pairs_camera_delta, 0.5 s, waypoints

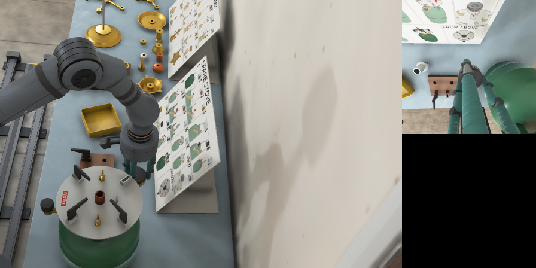R -187 125 1542, -14 63 76, 74 58 -35, 55. Camera 1391, 15 -64 -76

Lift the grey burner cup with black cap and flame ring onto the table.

position x=-8 y=+38 z=+46 rotation rx=+0.2 ry=+0.5 rz=+0.1 grip=-9
